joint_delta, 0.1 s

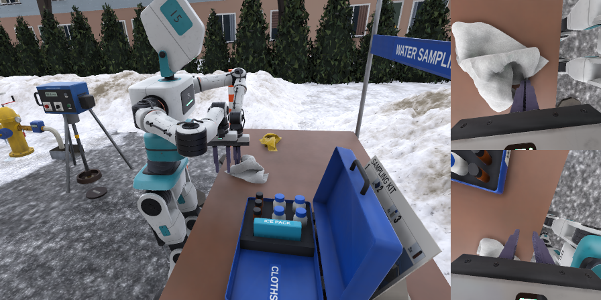R joints 88 47 -90 135 -92 90 -5, 308 -154 128, 0 0 -100, -100 -5 0, 36. L joints 98 27 -123 119 81 -61 5, 341 103 14, 0 -1 -100, -100 -4 0, 3. Torso joints 390. Base. Camera 479 -1127 667, -15 90 -42, 99 14 -5

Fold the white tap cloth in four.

L507504504504510494495501 B500500500
